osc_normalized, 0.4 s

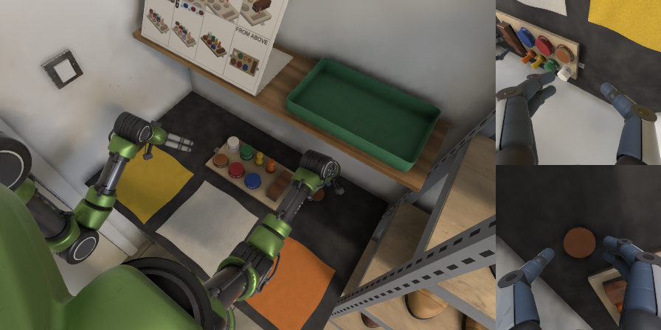R 682 -232 41, 0 0 -100, -93 36 0, 73, tips 0 -46 145, 12 45 146, -12 44 146. L 494 236 134, 56 -38 -74, 2 90 -44, 67, tips 0 43 146, 12 -42 147, -12 -42 146. Base. Camera 131 -308 991, 43 30 -85, 59 -80 1

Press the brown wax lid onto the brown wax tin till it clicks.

[0.000, 0.000, -0.003, 0.000, 0.000, 0.000, -0.17, 0.000, 0.000, 0.000, 0.000, 0.000, 0.000, 0.000, 0.000, 0.000, -0.385, 0.279, -0.096, 0.541, 0.354, -0.592, -0.07, 0.000, 0.000, 0.000, 0.000, 0.000, 0.000, 0.000, 0.000, 0.000, 0.000, 0.000, 0.000]
